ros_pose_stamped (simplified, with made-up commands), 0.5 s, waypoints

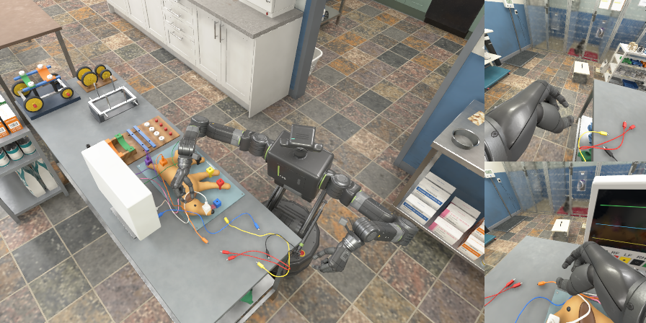R 549 -289 214, 14 61 -78, 97 -23 0, 12, tips 15 28 125, 15 65 126, 6 44 74, -10 40 66, -22 39 60. L 505 304 251, 23 -63 -74, -94 -34 0, 10, tips 15 -29 125, 15 -64 126, 6 -44 74, -10 -40 66, -22 -39 60. Base. Camera 1126 325 1446, -55 -34 -76, -56 83 5
right_pose: {position: {x: 0.5489, y: -0.2890, z: 0.2139}, orientation: {x: -0.740, y: -0.587, z: -0.259, w: 0.204}}
right_gripper: {position: 0.0115}
right_thumb: {thumb_x: 0.0152, thumb_y: 0.0279, thumb_z: 0.1247}
right_index: {index_x: 0.0153, index_y: 0.0652, index_z: 0.1255}
right_middle: {middle_x: 0.0064, middle_y: 0.0437, middle_z: 0.0743}
right_ring: {ring_x: -0.0098, ring_y: 0.0404, ring_z: 0.0660}
right_little: {little_x: -0.0215, little_y: 0.0389, little_z: 0.0597}
left_pose: {position: {x: 0.5046, y: 0.3037, z: 0.2505}, orientation: {x: 0.765, y: -0.534, z: 0.294, w: 0.206}}
left_gripper: {position: 0.0097}
left_thumb: {thumb_x: 0.0146, thumb_y: -0.0292, thumb_z: 0.1247}
left_index: {index_x: 0.0151, index_y: -0.0643, index_z: 0.1257}
left_middle: {middle_x: 0.0065, middle_y: -0.0436, middle_z: 0.0742}
left_ring: {ring_x: -0.0098, ring_y: -0.0400, ring_z: 0.0658}
left_little: {little_x: -0.0217, little_y: -0.0390, little_z: 0.0596}
base: {forward: 0.0000, left: 0.0000, turn_left: 0.000}

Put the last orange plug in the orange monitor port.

right_pose: {position: {x: 0.5472, y: -0.2939, z: 0.2136}, orientation: {x: -0.739, y: -0.585, z: -0.262, w: 0.205}}
right_gripper: {position: 0.0105}
right_thumb: {thumb_x: 0.0153, thumb_y: 0.0279, thumb_z: 0.1248}
right_index: {index_x: 0.0149, index_y: 0.0649, index_z: 0.1256}
right_middle: {middle_x: 0.0063, middle_y: 0.0436, middle_z: 0.0743}
right_ring: {ring_x: -0.0097, ring_y: 0.0405, ring_z: 0.0662}
right_little: {little_x: -0.0210, little_y: 0.0396, little_z: 0.0591}
left_pose: {position: {x: 0.5029, y: 0.2986, z: 0.2531}, orientation: {x: 0.764, y: -0.540, z: 0.292, w: 0.200}}
left_gripper: {position: 0.0099}
left_thumb: {thumb_x: 0.0143, thumb_y: -0.0288, thumb_z: 0.1240}
left_index: {index_x: 0.0157, index_y: -0.0648, index_z: 0.1254}
left_middle: {middle_x: 0.0064, middle_y: -0.0437, middle_z: 0.0743}
left_ring: {ring_x: -0.0098, ring_y: -0.0400, ring_z: 0.0656}
left_little: {little_x: -0.0215, little_y: -0.0390, little_z: 0.0597}
base: {forward: 0.0025, left: 0.0231, turn_left: 0.068}
